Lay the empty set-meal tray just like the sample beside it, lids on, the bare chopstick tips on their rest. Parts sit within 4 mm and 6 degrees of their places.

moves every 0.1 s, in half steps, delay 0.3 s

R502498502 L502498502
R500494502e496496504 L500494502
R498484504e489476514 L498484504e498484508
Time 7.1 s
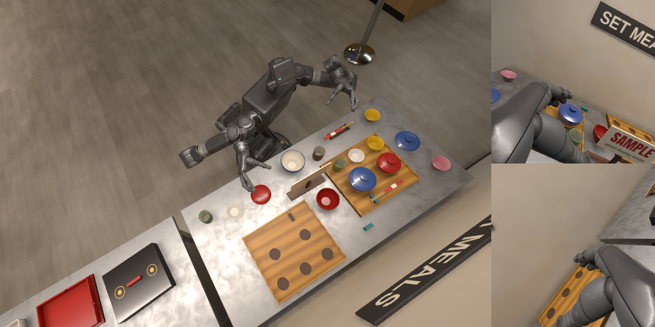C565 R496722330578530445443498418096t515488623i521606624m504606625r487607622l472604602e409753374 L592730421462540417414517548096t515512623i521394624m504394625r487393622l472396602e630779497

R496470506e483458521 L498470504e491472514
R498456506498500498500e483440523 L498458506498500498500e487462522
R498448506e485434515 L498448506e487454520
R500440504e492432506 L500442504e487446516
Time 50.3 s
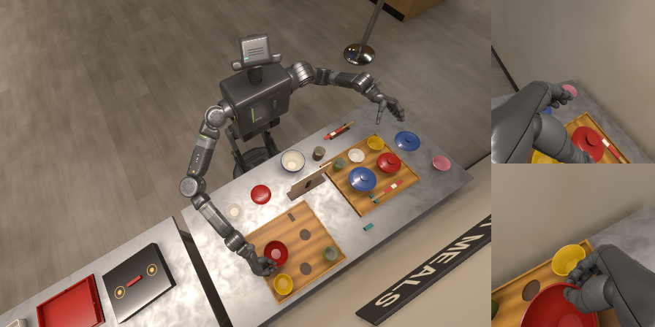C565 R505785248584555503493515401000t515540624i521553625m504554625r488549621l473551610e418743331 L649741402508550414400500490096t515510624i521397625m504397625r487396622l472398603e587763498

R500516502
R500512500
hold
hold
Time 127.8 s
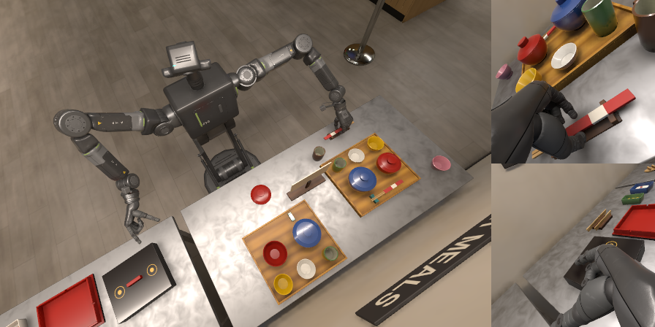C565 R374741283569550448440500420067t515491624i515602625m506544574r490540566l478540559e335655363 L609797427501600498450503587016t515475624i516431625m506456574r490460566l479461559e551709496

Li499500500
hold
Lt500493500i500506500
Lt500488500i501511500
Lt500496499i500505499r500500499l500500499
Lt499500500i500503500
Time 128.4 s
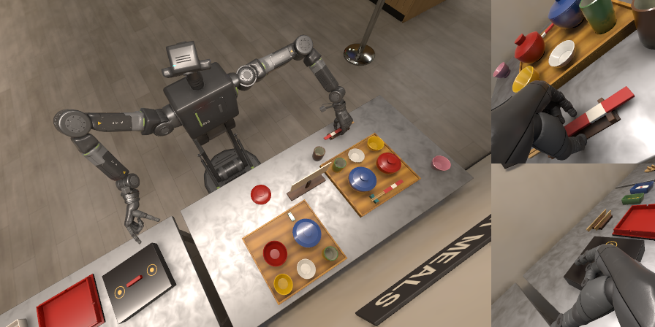C565 R374741283569550448440500420067t515491624i515602625m506544574r490540566l478540559e335655363 L609798427501600498450502587016t515475624i515431626m506457574r490460566l479461560e552709496

Lt500498499i500504499
Lt501493499i501508498m500500498r500500498l501500498
L496486494t501492499i501508498m500500497r500500497l501500497
L492462488t501493498m500500497r500500497
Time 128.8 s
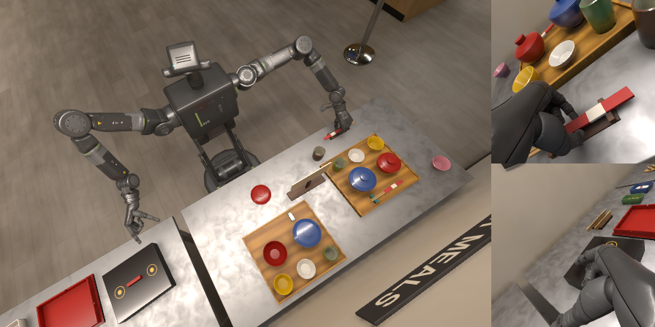C565 R374741283569550448440500420067t515491624i515602625m506544574r490540566l478540559e335655363 L609798427501600498450502587007t515470624i515438626m506457574r490460566l478461559e552709496

L485434477500500498500m500500497r500500497l501500497
L473412463m500500497r500500497
L462406446m500500497r500500497l500500498e487490522
L455410434
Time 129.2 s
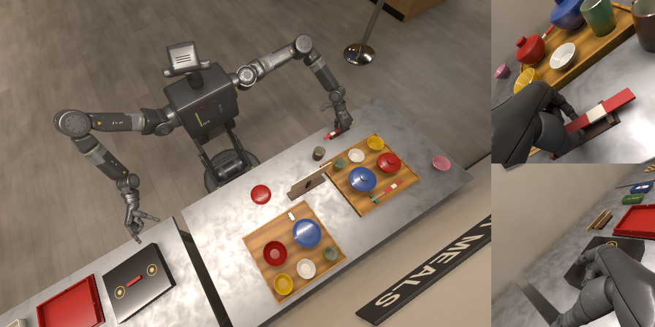C565 R374741283569550448440500420067t515491624i515602625m506544574r490540566l478540559e335655363 L608791425501600498450503587005t515469624i516440625m506456571r490460562l479461556e550707498

L449420424m500500497r499499498l500499499
L443432420502500500500
L439436414502500498500
L439444414t500493499m500499498r500499499l500499499
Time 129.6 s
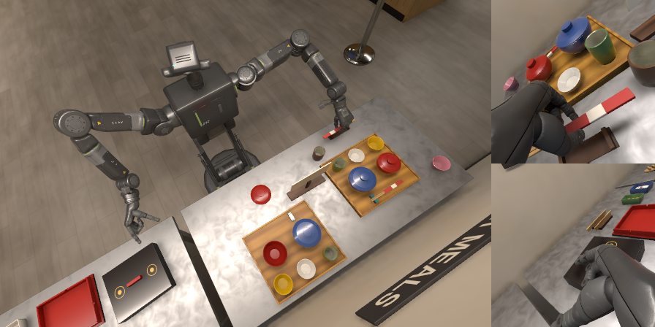C565 R374741283569550448440500420067t515491624i515602625m506544574r490540566l478540559e335654362 L600774414502600498450503587005t515469624i516440625m507456567r490460559l479461554e549706500

L437446411
L436448409500500500500
L435448411
L437448411500500498500
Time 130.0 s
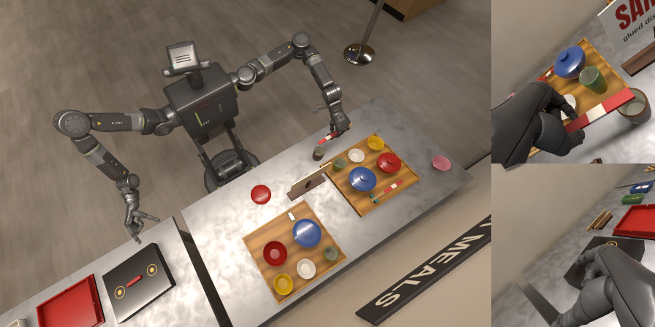C565 R374742283569550448440500420067t515491624i515602625m506544574r490540566l478540559e335654362 L589764399503600499450503587006t515469624i516440625m507456565r490459558l478459553e553708494

L438448409
L436448409
L435450411e524508399
L435450411e518500391
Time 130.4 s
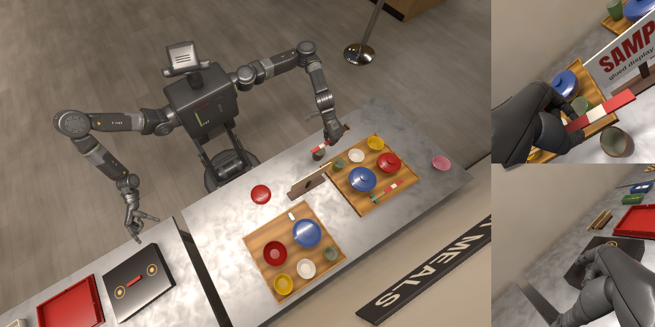C565 R374742283569550448440500420067t515491624i515602625m506544574r490540566l478540559e335654362 L577753382504600499450503587006t515468624i516440625m507455564r490459558l478459552e559712480

L436456409502500498500e513494386
L434464409
L432474407500500498500
L432484405
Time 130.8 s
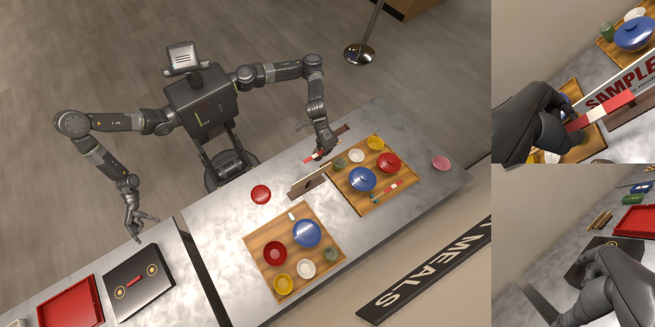C565 R374742283569550448440500420067t515491624i515602625m506544574r490540566l478540559e335654362 L564743364504600499450503587006t515468624i516440625m507455564r490459558l478459552e563713459

L430490403500500498500
L430496403
L430504405e466494391
L430516405500500498500e460494396
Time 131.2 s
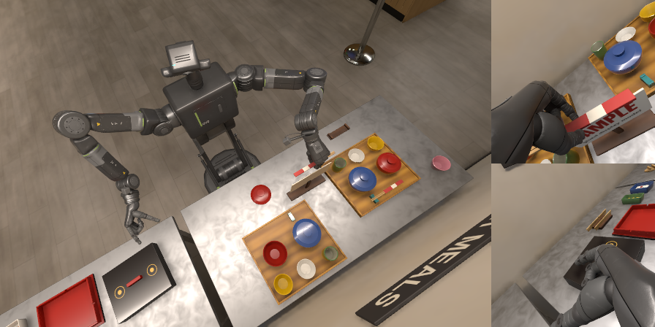C565 R374742283569550448440500420067t515491624i515602625m506544574r490540566l478540559e335654362 L549739343505600500450502587006t515468624i516440625m507455564r490459558l478459552e561713436

L433532413
L439548420
L447568428
L453584434
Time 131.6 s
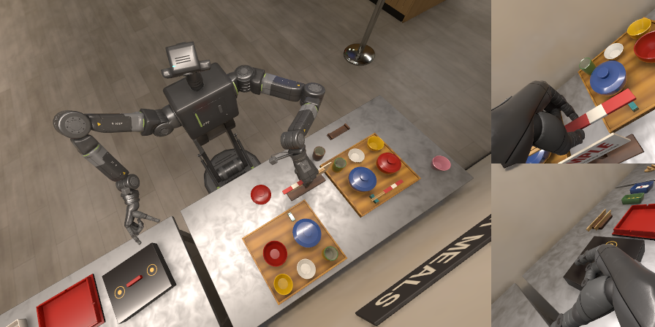C565 R374742283569550448440500420067t515491624i515602625m506544574r490540566l478540559e335654363 L537741326506600501450502587006t515468624i516440625m507455564r490459558l478459552e554713415

L454590440500500498500
L456594444
L456594444
L458596446e444538456
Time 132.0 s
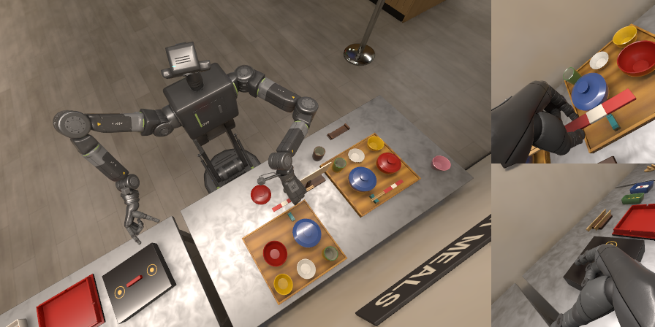C565 R374742283569550448440500420067t515491624i515602625m506544574r490540566l478540559e335654363 L525757310507600502450502587006t515468624i516440625m507455564r490459558l478459552e545720402

L460596448
L466596455
L473594465
L483574477
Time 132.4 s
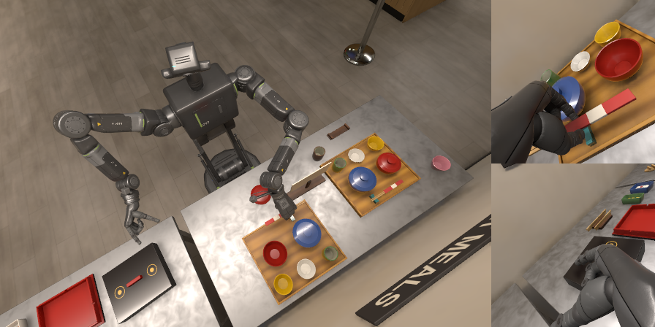C565 R374742283569550448440500420067t515491624i515602625m506544574r490540566l478540559e335654362 L517776299508600502450502587006t515468624i516440625m507455564r490459558l478459552e533727393

L490548490
L496520498
hold
L502496502
